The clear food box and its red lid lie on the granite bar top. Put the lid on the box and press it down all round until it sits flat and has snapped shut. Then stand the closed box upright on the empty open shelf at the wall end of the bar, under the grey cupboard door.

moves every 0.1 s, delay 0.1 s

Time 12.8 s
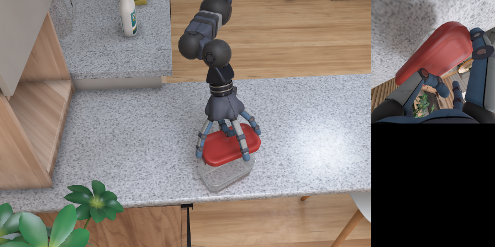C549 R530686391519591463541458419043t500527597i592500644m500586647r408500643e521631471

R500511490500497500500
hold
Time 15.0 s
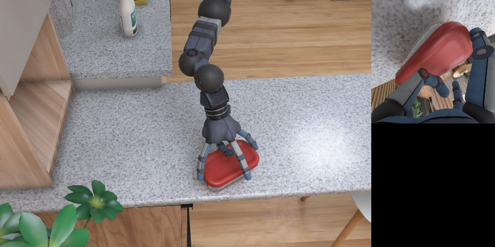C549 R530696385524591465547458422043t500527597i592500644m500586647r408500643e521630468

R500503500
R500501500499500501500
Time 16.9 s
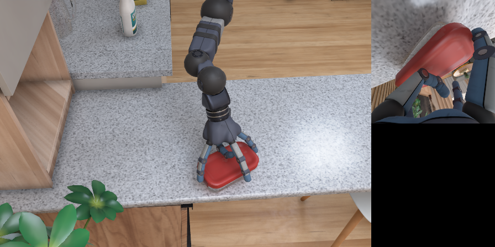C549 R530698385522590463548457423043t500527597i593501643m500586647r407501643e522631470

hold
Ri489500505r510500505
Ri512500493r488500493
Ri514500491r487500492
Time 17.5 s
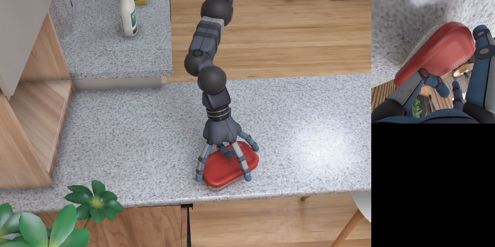C549 R530698385522590463548457423043t500527597i601500639m500586647r400500639e522631470

Ri498500502r501500501
Ri495500504r503500503
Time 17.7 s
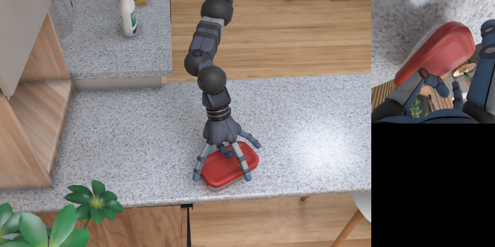C549 R530698385522590463548457423043t500527597i607500635m500586647r395500635e522631470

hold
Rr502500502
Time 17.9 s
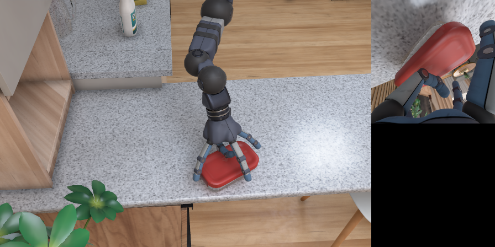C549 R530698385522590463548457423043t500527597i604500637m500586647r396500637e522631470

Rr502500501
hold
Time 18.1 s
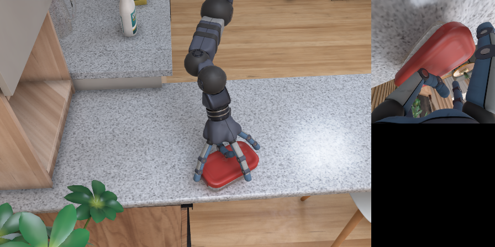C549 R530698385522590463548457423043t500527597i602500638m500586647r398500639e522631470

hold
R502490501498510501500
R504480502496520501500
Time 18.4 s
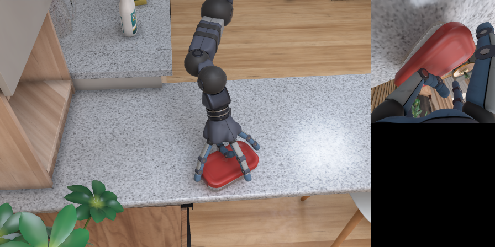C549 R530698385521590462546457422043t500527597i602500638m500586647r399500639e522631470

R507484504496523501500
R506492502495523501500
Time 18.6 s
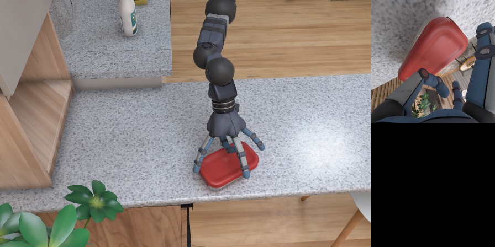C549 R531693386513589457533455417043t500527597i602500638m500586647r399500639e526633476

R507496504495523501500
R507497505495524502500
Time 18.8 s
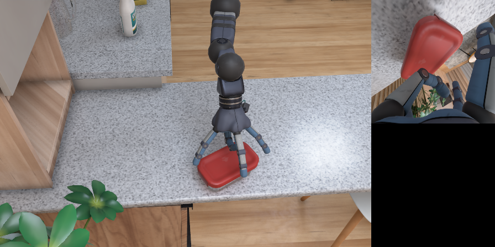C549 R533692386505588452518452414043t500527597i602500638m500586647r399500639e529635481

R507498504495524502500
R507500504495525502500
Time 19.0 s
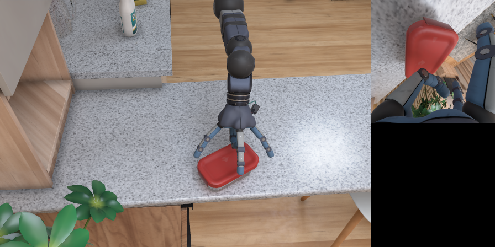C549 R534691387496586449503449414043t500527597i602500638m500586647r399500639e532635485

R508500503494529502500
R510500504494534503500
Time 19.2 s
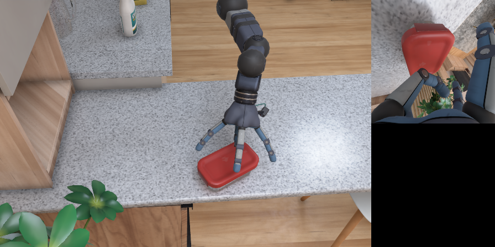C549 R535691388485584447487446417043t500527597i602500638m500586647r399500639e535635485

R511501504494536503500
R511502503493536503500
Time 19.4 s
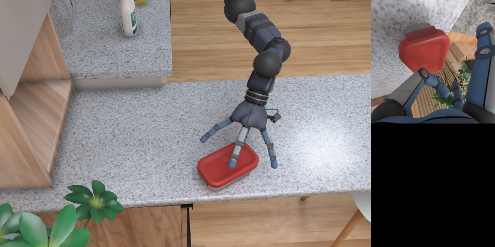C549 R537691389470581449467442426043t500527597i602500638m500586647r399500639e540634480

R509504503494534503500
R508507502495530503500
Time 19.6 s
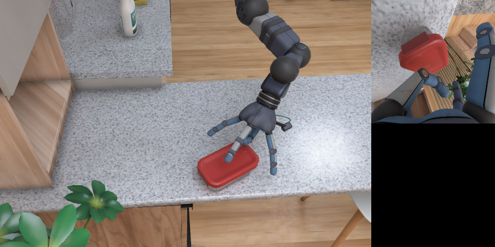C549 R539692390456578455450437441043t500527597i602500638m500586647r399500639e548631473

R506513500496522502500
R503517500498513501500
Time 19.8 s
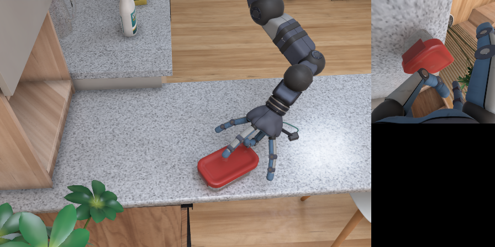C549 R540693390446575462440434455043t500527597i602500638m500586647r399500639e556626465

R500513501499506500500
hold
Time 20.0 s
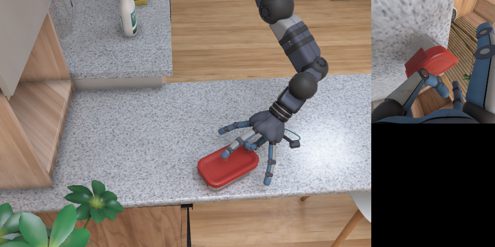C549 R540697390443574465437433461043t500527597i602500638m500586647r399500639e561621460

hold
hold
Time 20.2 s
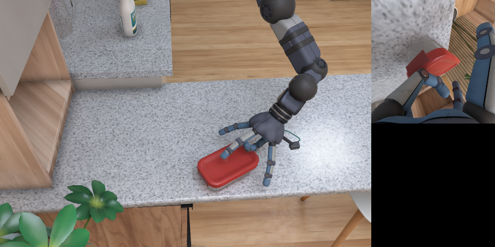C549 R540698390443574465437433461043t500527597i602500638m500586647r399500639e562621459

Ri488500507r512500507
Ri488500506r513500507
Ri484500508r516500508
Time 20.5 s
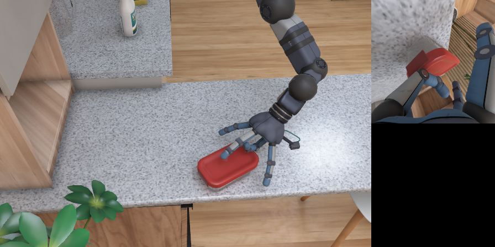C549 R540698390443574465437433461043t500527597i600500640m500586647r401500640e561621459

Ri483500507r517500507
Ri483500506r517500506
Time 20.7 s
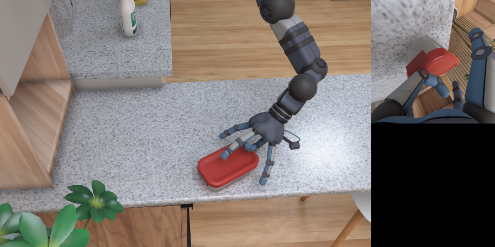C549 R540698390443574465437433461043t500527597i590500645m500586647r411500645e561621459

Ri483500505r517500505
Ri483500504r517500504
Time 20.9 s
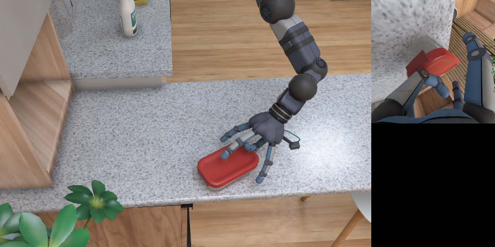C549 R540698390443574465437433461043t500527597i580500649m500586647r421500650e561621459

Ri482500503r518500503
Ri482500502r518500502
